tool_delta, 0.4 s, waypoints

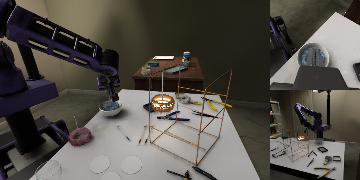R -136 262 598, -19 72 66, 96 0 28, 1. Camera 365, -3 38 92, 100 7 0

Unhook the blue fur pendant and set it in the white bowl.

R500500500499500501529
